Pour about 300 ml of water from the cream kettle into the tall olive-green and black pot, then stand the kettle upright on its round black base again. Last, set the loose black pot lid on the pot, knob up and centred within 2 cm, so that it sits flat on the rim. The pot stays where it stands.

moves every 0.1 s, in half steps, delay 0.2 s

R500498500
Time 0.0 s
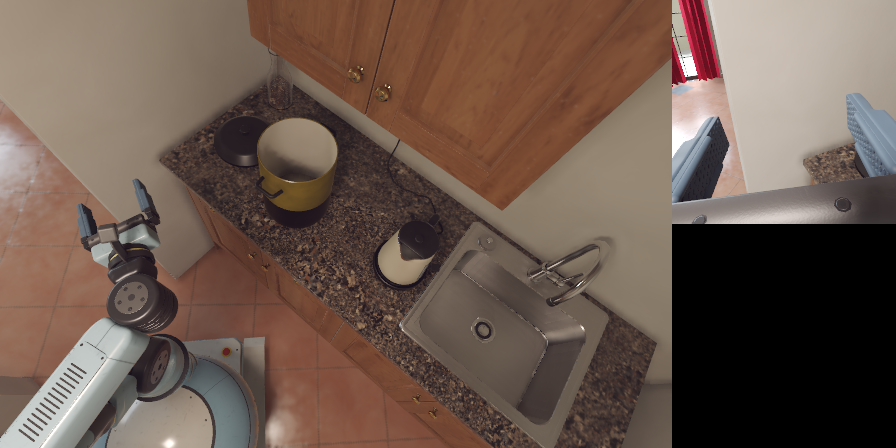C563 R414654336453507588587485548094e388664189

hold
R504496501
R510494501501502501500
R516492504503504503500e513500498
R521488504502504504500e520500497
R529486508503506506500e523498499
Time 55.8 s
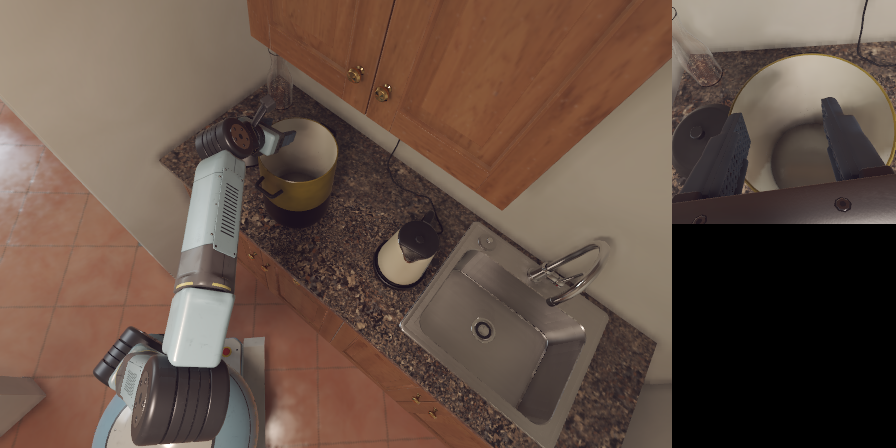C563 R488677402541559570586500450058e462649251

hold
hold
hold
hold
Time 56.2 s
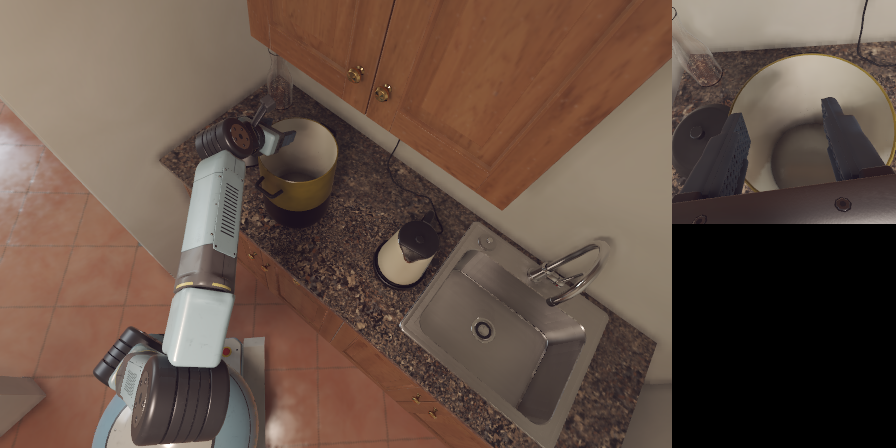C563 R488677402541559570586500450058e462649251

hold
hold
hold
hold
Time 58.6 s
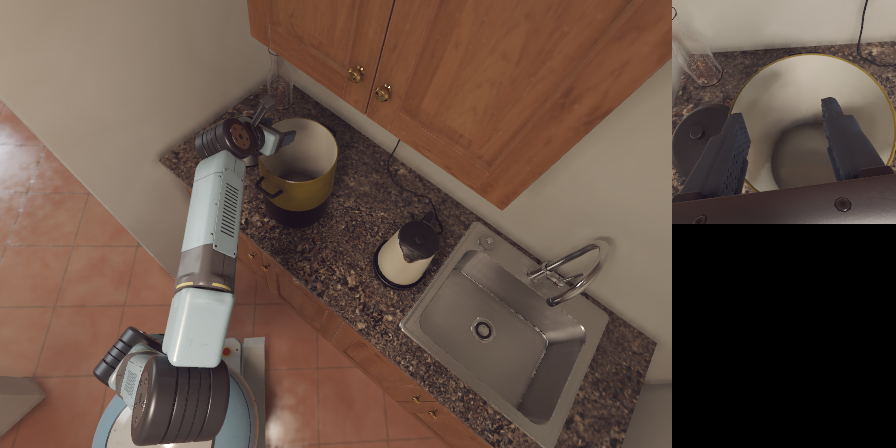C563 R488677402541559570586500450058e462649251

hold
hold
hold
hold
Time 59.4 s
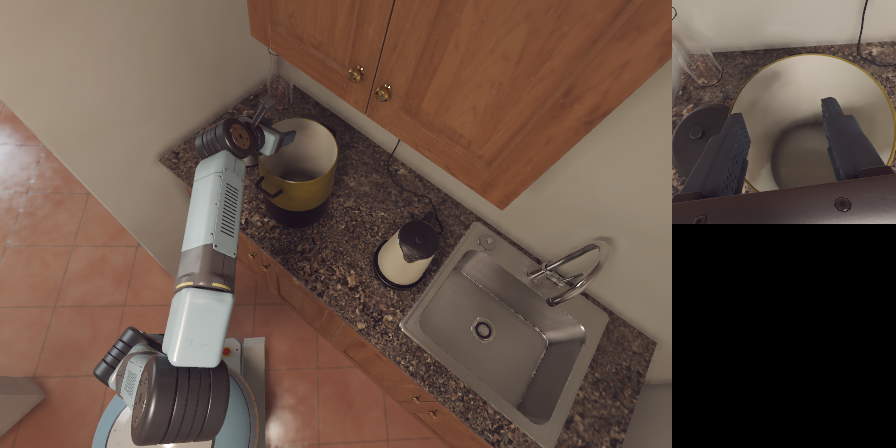C563 R488677402541559570586500450058e462649251

hold
hold
hold
hold
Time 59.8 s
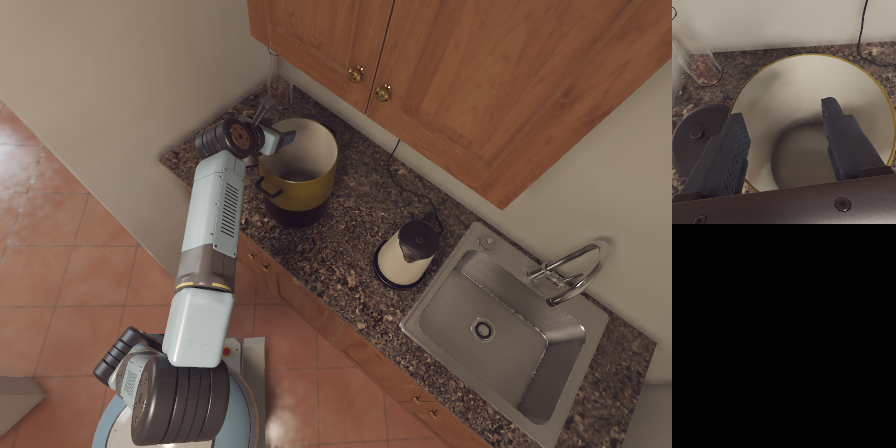C563 R488677402541559570586500450058e462649251

hold
hold
hold
hold
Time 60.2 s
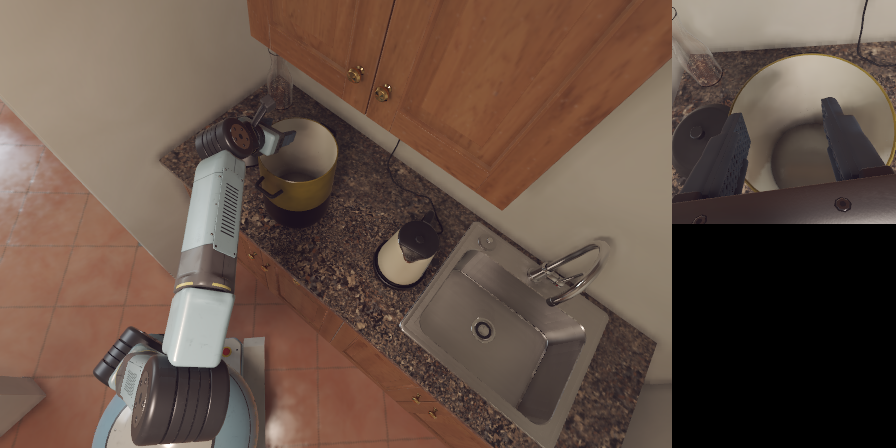C563 R488677402541559570586500450058e462649251

hold
hold
hold
hold
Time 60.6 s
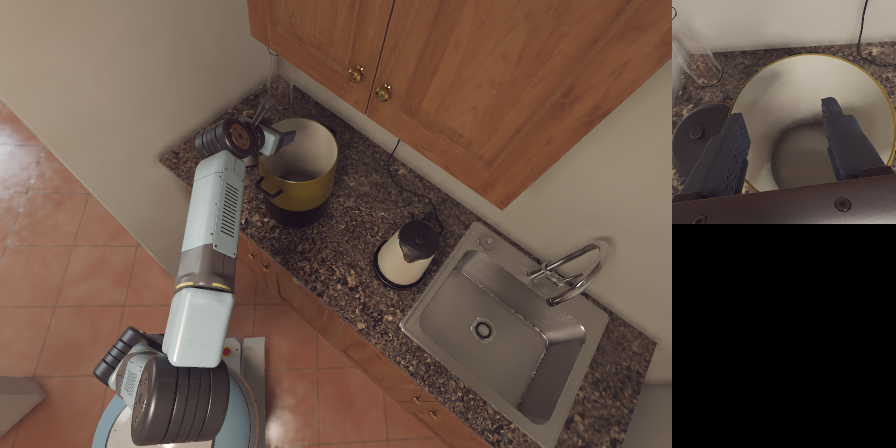C563 R488677402541559570586500450058e462649251

hold
hold
hold
hold
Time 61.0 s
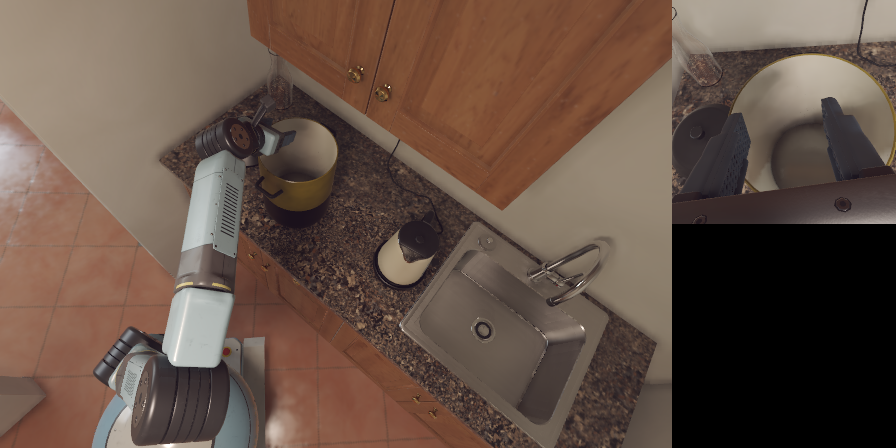C563 R488677402541559570586500450058e462649251

hold
hold
hold
hold
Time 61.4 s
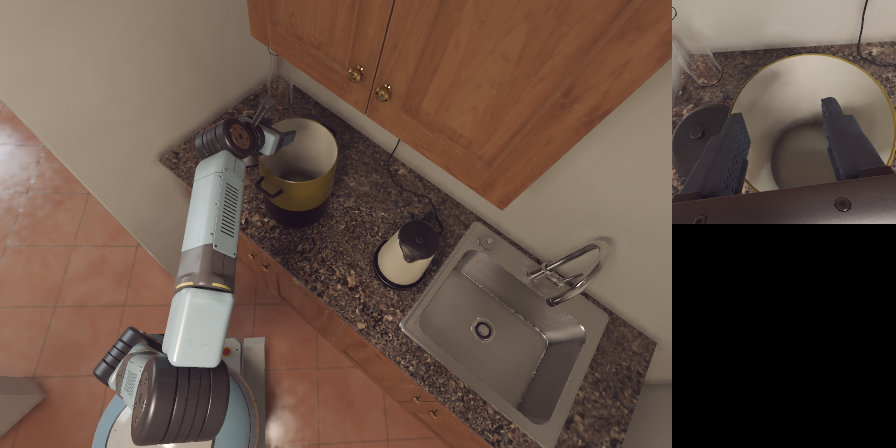C563 R488677402541559570586500450058e462649251

hold
hold
hold
hold
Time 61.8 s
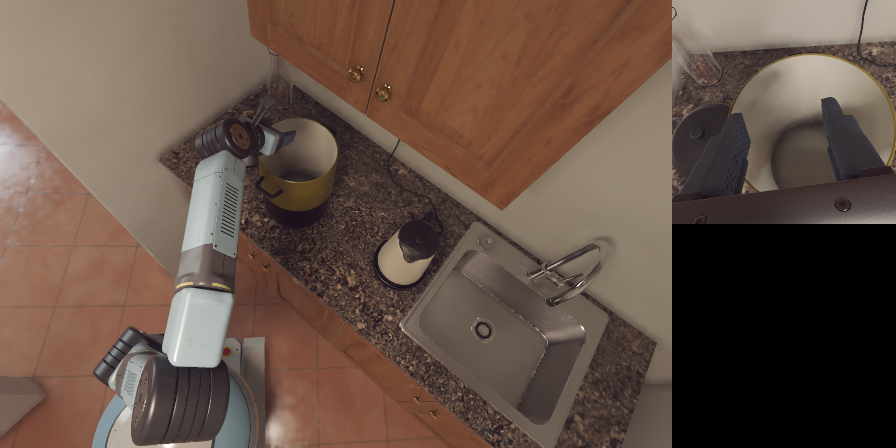C563 R488677402541559570586500450058e462649251

R486500517497498503508
R471504536493496504500e510498542
R455508559490492505500
R446510572488490507500
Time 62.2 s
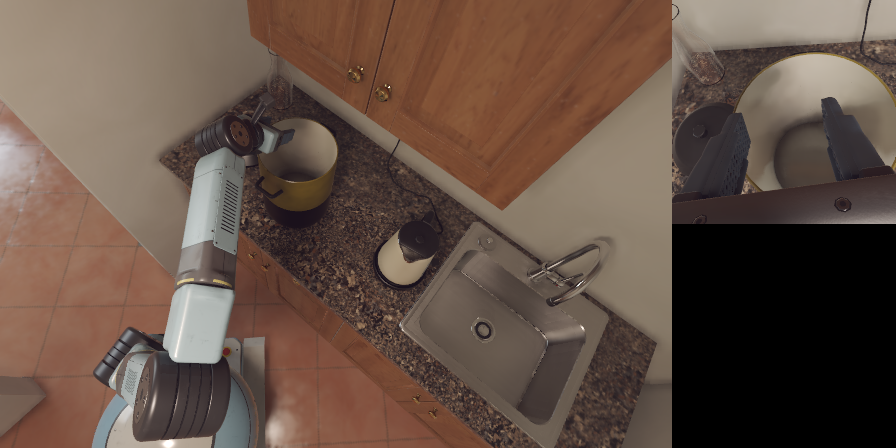C563 R486677405539561569587500451060e462648252

R438514581486490506500
R438516581486490506500e487490595
R439522580489494506500e483492594
R443532578490498505500e486498594
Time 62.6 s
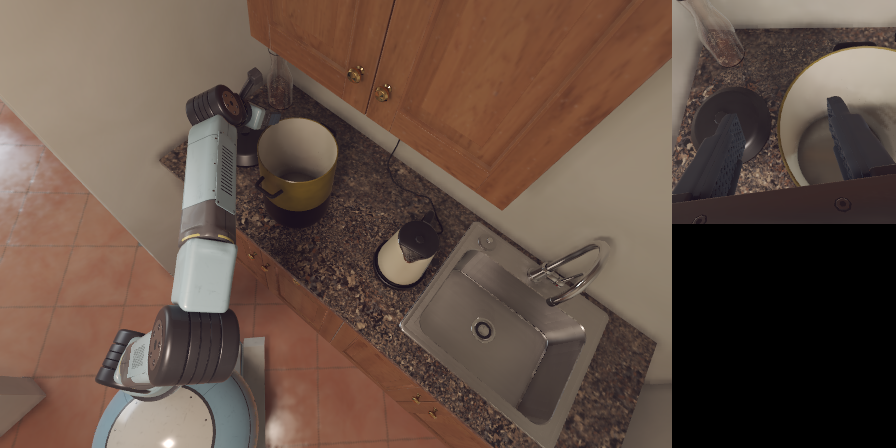C563 R473681423530570565591500458066e463647274

R447546577494504503500
R453558574497512503500
R460568569500518500500
R465578563501522499500
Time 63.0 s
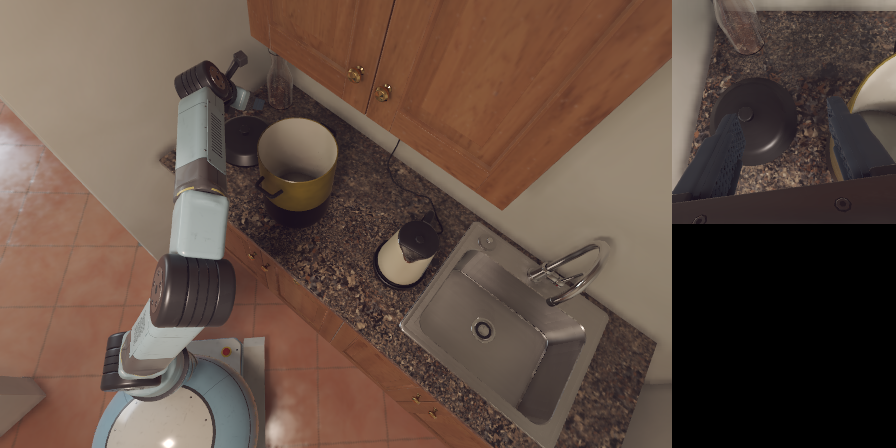C563 R463690438529574561590500456066e460647290

R468582558504524498500
R471584558506526497500
R471584558504526496500
R471584558504526496500e479536598
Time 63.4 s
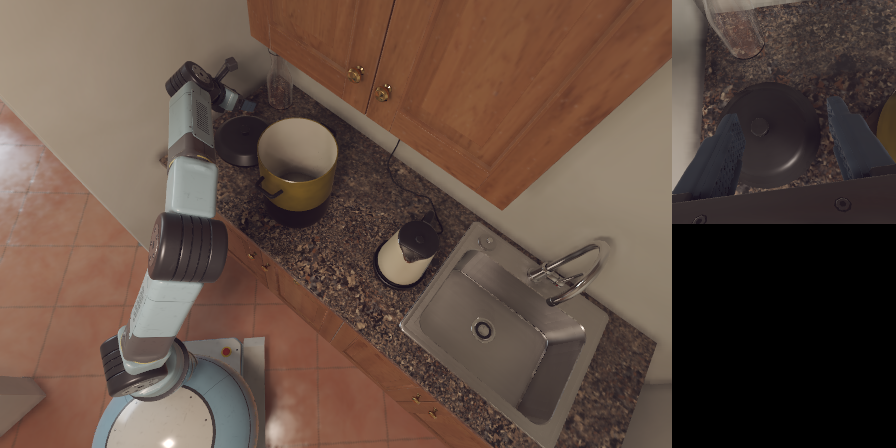C563 R456707452540573556581500442066e455648309

R472578553503524497500e479540595
R473572549503522497500e482542590
R480558539503518497500
R484540529503514497500e498536555
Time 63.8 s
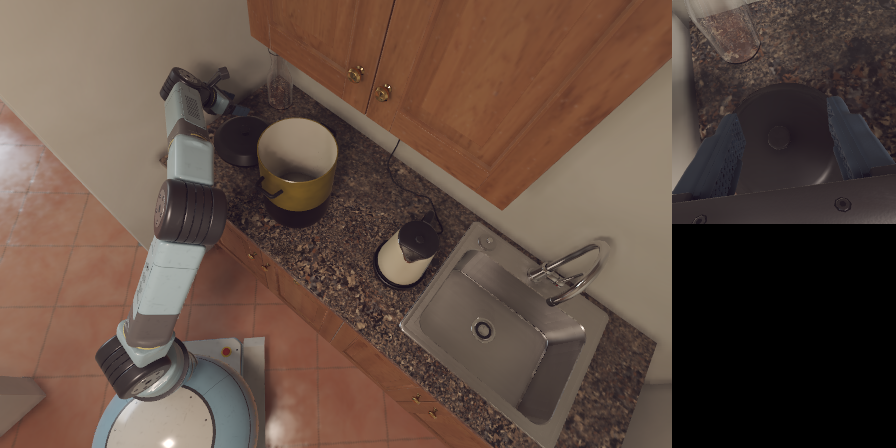C563 R449725465551571549569500428066e450656330

R492520514e507526531
hold
R500496497
hold
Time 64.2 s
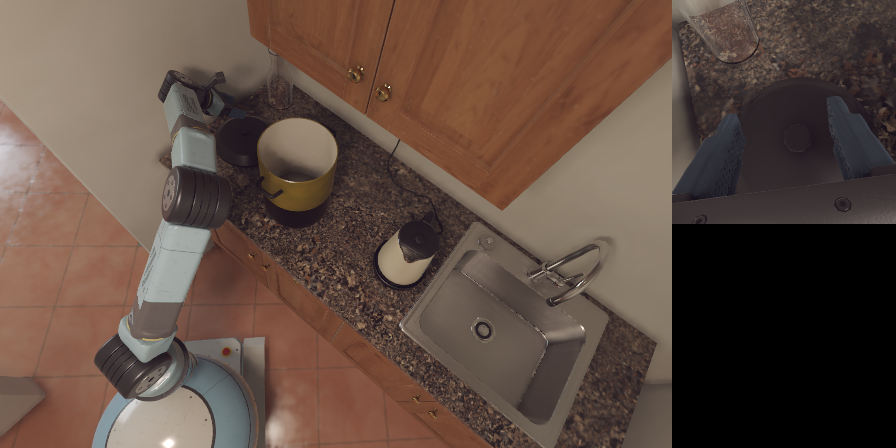C563 R447734470557569545563500422066e449663342

hold
hold
hold
hold
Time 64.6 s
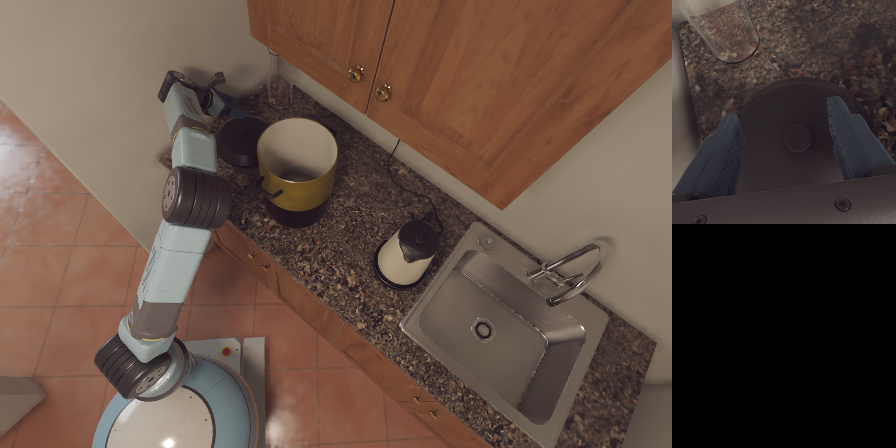C563 R447733470556569545563500422066e450663342

hold
hold
hold
R501500499
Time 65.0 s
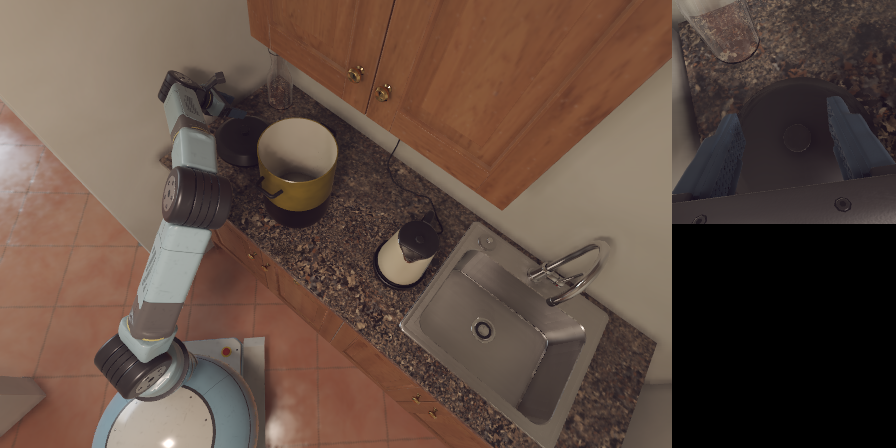C563 R447733470556569545563500422066e450663342

R503516500
R507534501
R510554504
R513568504e526536525
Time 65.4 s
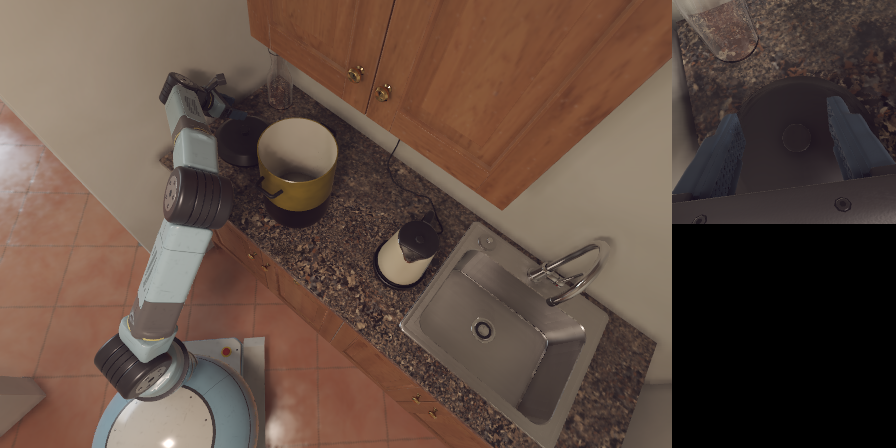C563 R447737470556569545563500422066e451665343

R514574505e538546527
R514568505501502501500
R510556507
R507542507500500500500
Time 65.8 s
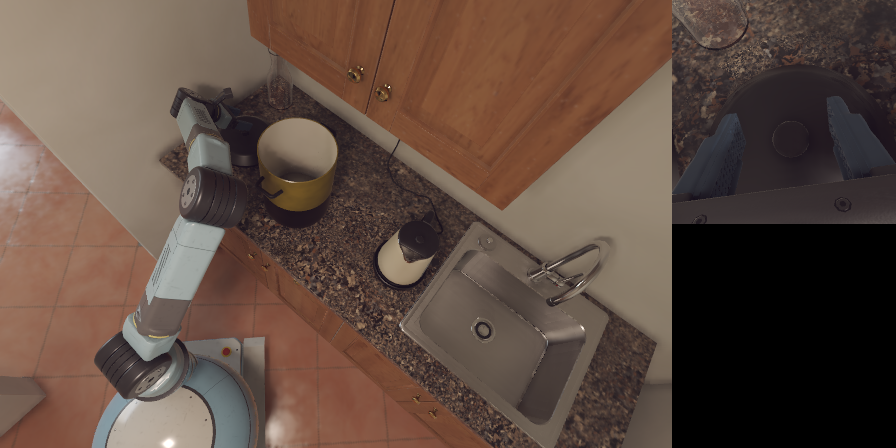C563 R450751471557569545562500422066e456671347

R507532504
R506526503
R504514501
hold
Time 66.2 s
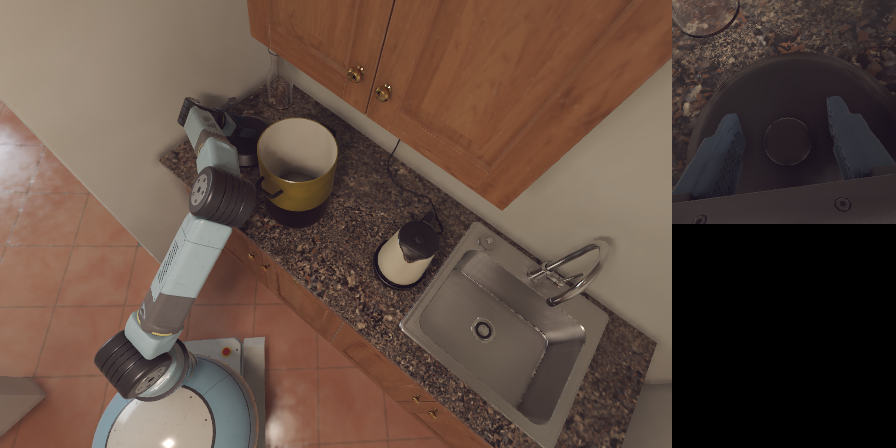C563 R452761473557569545562500422066e459678352

hold
hold
hold
hold
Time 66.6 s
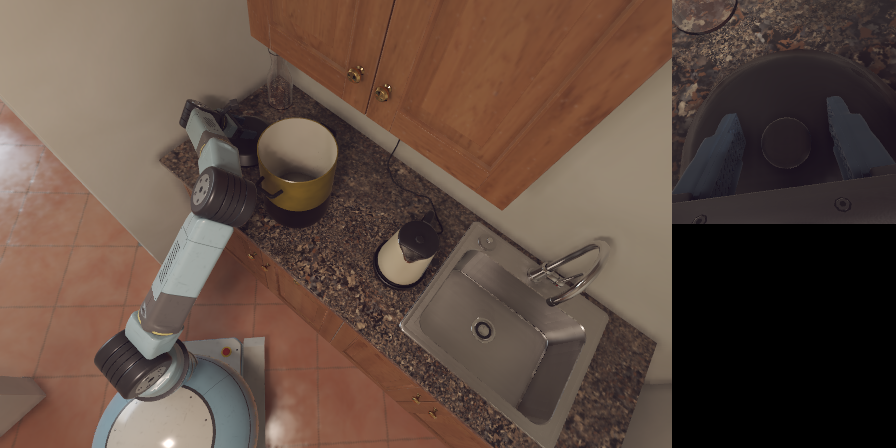C563 R452762473557569545562500422066e459678352

R500494497
hold
hold
hold
